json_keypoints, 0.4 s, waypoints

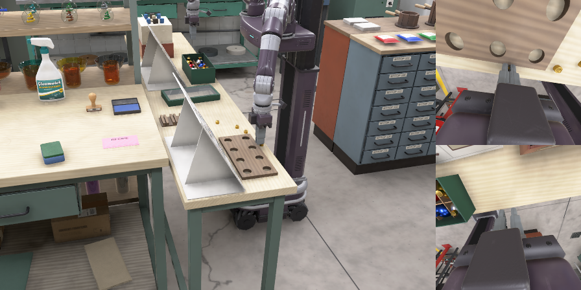R 329 -385 132, 0 -1 -100, 0 -100 1, 13. L 306 643 24, -1 0 -100, -1 -100 0, 4. Base. Camera 882 2032 841, -25 -84 -49, -96 27 2
{"right": {"points": [329.2, -384.0, 252.3, 329.1, -368.5, 132.1, 329.1, -401.8, 132.4]}, "left": {"points": [307.2, 643.6, 144.1, 306.3, 631.1, 24.1, 306.5, 655.6, 24.1]}, "base": [0.0, 0.0, 0.000]}

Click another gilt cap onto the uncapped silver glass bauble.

{"right": {"points": [329.5, -385.1, 252.0, 329.2, -369.3, 131.9, 328.9, -402.6, 132.1]}, "left": {"points": [311.5, 620.1, 184.1, 310.6, 611.2, 64.0, 310.6, 631.6, 64.2]}, "base": [0.0, -0.8, 0.000]}
